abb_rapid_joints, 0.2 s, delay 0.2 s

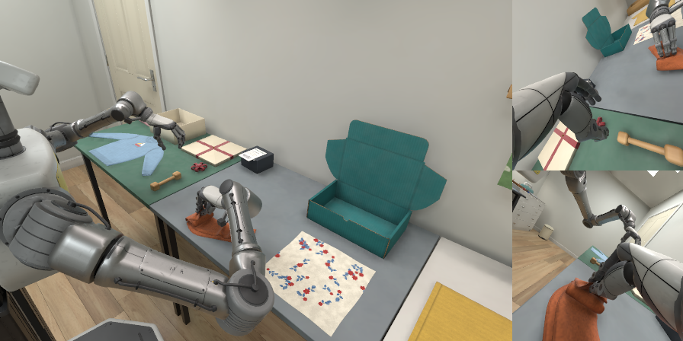R joints 46 48 -49 113 120 -50 -57, 492 -3 62, -13 53 -84, -21 81 54, 0, tips 17 39 135, 25 53 135, 7 51 136, -11 51 132. L joints 16 68 -1 133 75 -68 12, 543 324 173, 14 -11 -98, -78 60 -18, 56, tips 13 -14 134, 24 -86 135, 7 -87 135, -11 -87 132. Torso joints 648. Base. Camera 131 -784 724, 53 68 -51, 79 -61 1
T_ROB_R: MoveAbsJ [46.2,47.6,-48.9,113.2,119.5,-49.7,-56.7], vmax, fine, tool0;
T_ROB_R: g_MoveTo 0.0;
T_ROB_R: Set_thumb [16.5,39.0,135.3];
T_ROB_R: Set_index [25.2,52.8,135.3];
T_ROB_R: Set_middle [6.7,51.5,135.7];
T_ROB_R: Set_ring [-11.1,51.3,131.6];
T_ROB_L: MoveAbsJ [15.8,68.3,-1.1,133.5,74.6,-68.3,12.4], vmax, fine, tool0;
T_ROB_L: g_MoveTo 56.1;
T_ROB_L: Set_thumb [12.7,-14.5,133.7];
T_ROB_L: Set_index [24.4,-86.4,135.2];
T_ROB_L: Set_middle [6.8,-87.2,135.0];
T_ROB_L: Set_ring [-10.9,-86.9,131.6];
Set_torso [647.7];
Set_base [0.0,0.0,0.0];

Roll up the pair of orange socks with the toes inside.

T_ROB_R: MoveAbsJ [38.7,45.3,-41.0,104.7,130.8,-59.2,-71.1], vmax, fine, tool0;
T_ROB_R: Set_thumb [21.3,75.5,118.5];
T_ROB_R: Set_index [19.5,33.2,126.0];
T_ROB_R: Set_middle [5.3,41.0,129.6];
T_ROB_R: Set_ring [-11.2,50.8,131.5];
T_ROB_L: MoveAbsJ [15.9,68.3,-1.1,133.5,74.6,-68.4,12.4], vmax, fine, tool0;
T_ROB_L: g_MoveTo 56.0;
T_ROB_L: Set_thumb [13.1,-14.5,133.8];
T_ROB_L: Set_index [24.6,-86.9,135.0];
T_ROB_L: Set_middle [6.3,-87.7,134.7];
T_ROB_L: Set_ring [-11.3,-87.8,132.1];
Set_base [0.0,-0.2,0.0];
